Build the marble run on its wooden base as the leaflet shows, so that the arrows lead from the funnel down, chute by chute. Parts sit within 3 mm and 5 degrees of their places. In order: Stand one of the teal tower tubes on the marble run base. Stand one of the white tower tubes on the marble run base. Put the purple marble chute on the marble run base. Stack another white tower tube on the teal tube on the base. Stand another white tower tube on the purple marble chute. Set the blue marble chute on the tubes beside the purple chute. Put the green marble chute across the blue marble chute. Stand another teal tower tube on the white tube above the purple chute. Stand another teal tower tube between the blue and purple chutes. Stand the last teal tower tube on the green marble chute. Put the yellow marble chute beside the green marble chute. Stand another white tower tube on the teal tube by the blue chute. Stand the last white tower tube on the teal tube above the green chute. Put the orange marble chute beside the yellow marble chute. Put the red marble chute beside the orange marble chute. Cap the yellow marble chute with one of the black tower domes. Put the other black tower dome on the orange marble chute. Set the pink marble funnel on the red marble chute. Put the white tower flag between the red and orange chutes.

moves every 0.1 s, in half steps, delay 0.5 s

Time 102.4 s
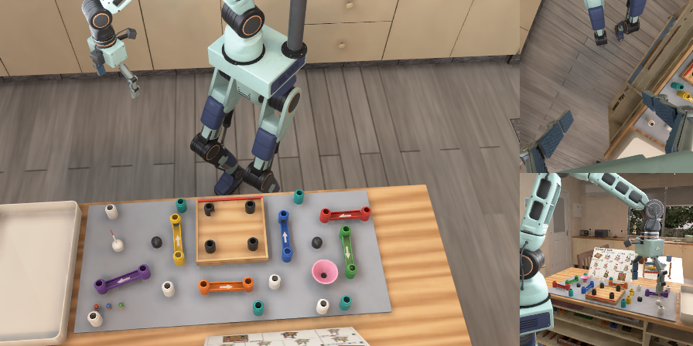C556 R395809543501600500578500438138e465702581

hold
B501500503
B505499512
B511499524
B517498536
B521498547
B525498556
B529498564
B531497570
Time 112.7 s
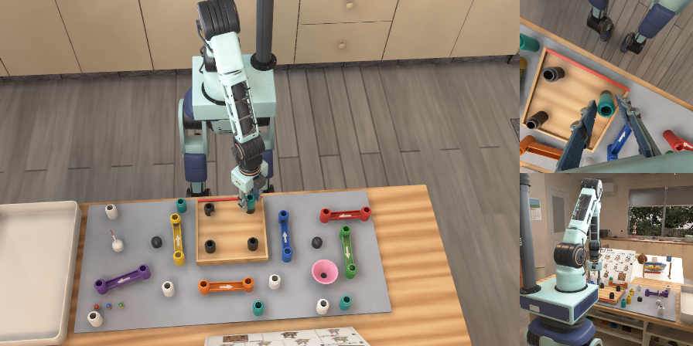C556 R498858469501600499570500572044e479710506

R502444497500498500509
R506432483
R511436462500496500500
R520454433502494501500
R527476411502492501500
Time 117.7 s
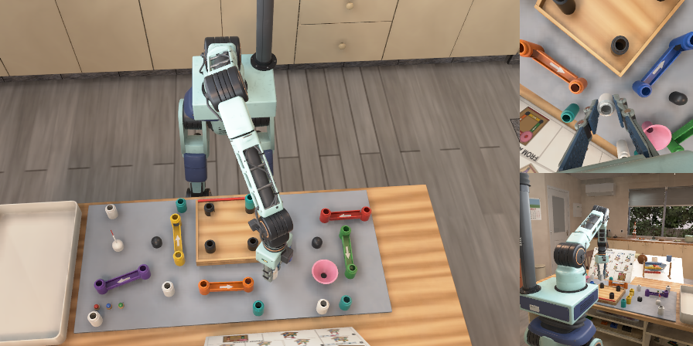C556 R514859413500600499554501584031e483740477

R477506542
R486518527
R493518512
R496510502
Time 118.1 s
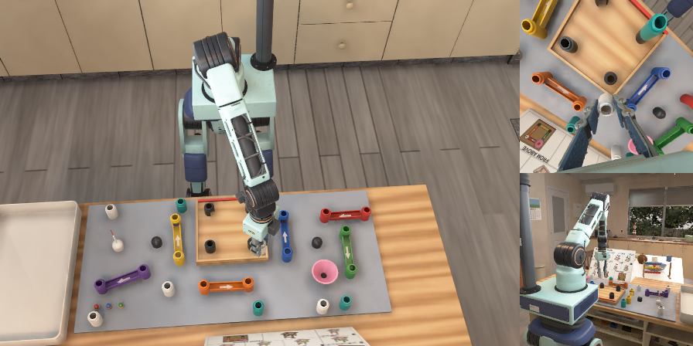C556 R505849429500600499554501584031e477724489

hold
R500500500
hold
hold
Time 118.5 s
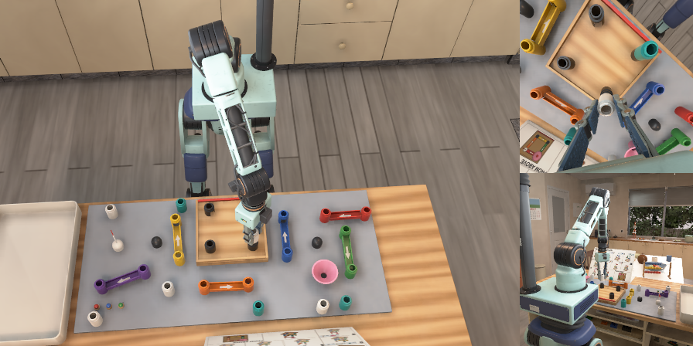C556 R501851437500600500554500584031e475719494

R500512500
R502522501
R502526501
R500520500
R500516500
R500510500
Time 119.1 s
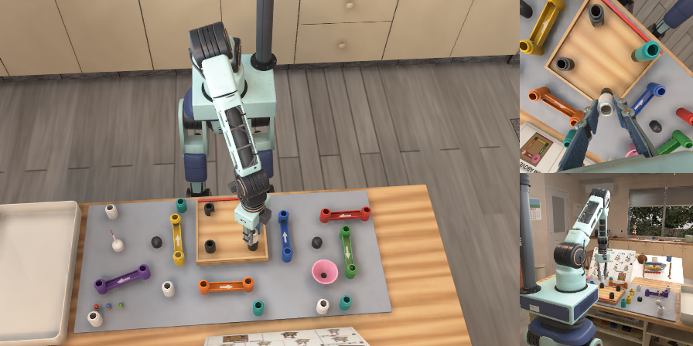C556 R501851437500600500554500584031e475720493

R500506500
hold
hold
R500504500500500500512
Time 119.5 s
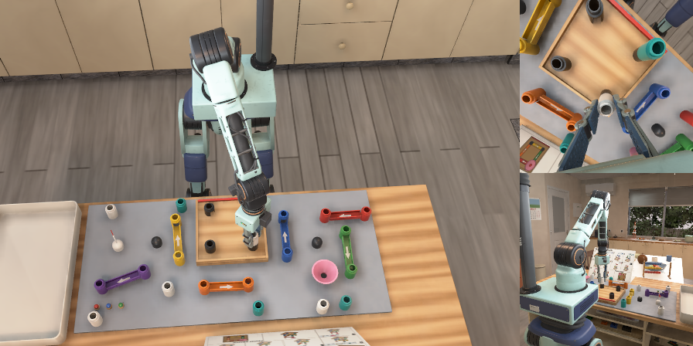C556 R501856437500600500554500584031e475722491

hold
hold
hold
hold
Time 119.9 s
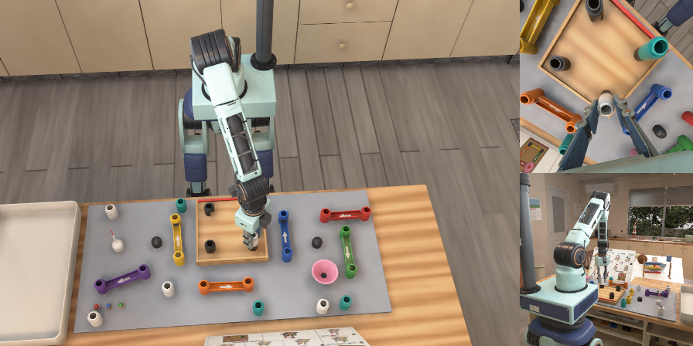C556 R501857437500600500554500584031e475723490

hold
R500472500
R497446498500498500500
R482430496500494500500
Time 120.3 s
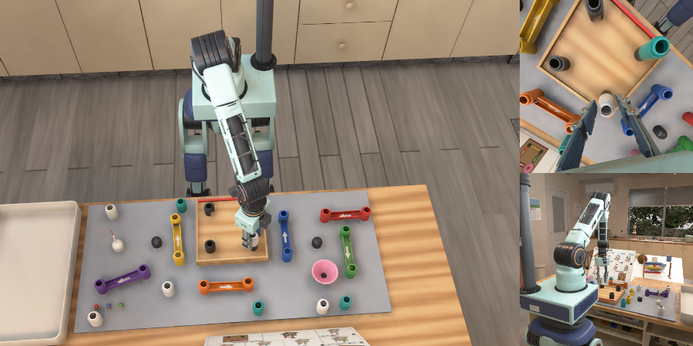C556 R501858437500600500554500584044e475723490

R460434489500488500500
R432448481500482500500
R410468478500478500500
R401482474500474500500
R399490473502472501500
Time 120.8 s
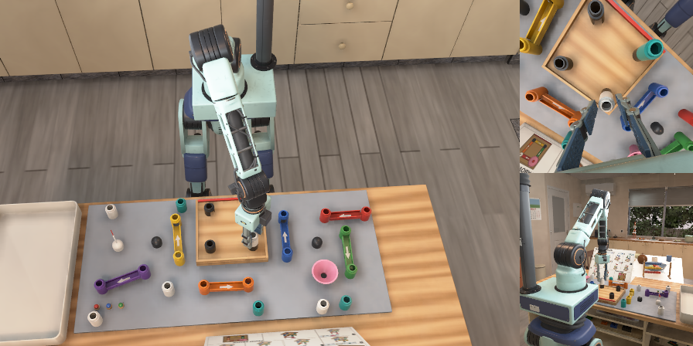C556 R500852436500600500553500585044e475720493

R399492473502472501500
R397496472500472500500
R398500475500470500500
R399502473499468502500
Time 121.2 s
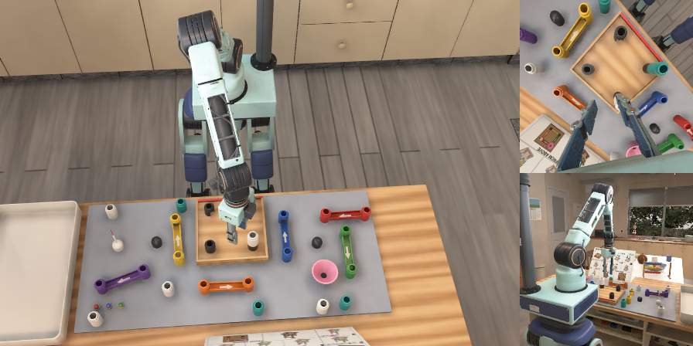C556 R487841433500600499542501591044e467716499

R399506473499470502500
R399510473499470502500
R401516474499470502500
R401520474499472502500
